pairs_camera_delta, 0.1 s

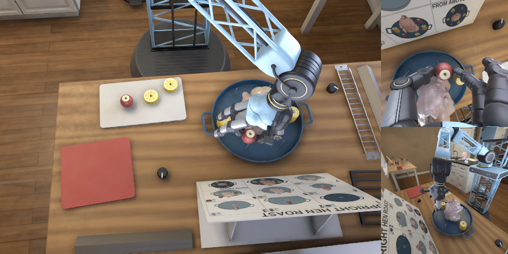R 174 22 896, -21 48 85, -95 -31 -6, 37, tips 0 -33 176, 30 95 176, 0 28 177, -30 95 177. Camera 949, 3 -40 -92

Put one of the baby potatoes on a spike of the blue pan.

position x=+4 y=+11 z=+14 rotation rx=-1.3 ry=-0.8 rz=+0.8 grip=-15 thumb thumb_x=+0 thumb_y=+7 thumb_z=-2 index index_x=+0 index_y=+0 index_z=+0 middle middle_x=+0 middle_y=-10 middle_z=-3 ring ring_x=+0 ring_y=+0 ring_z=+0
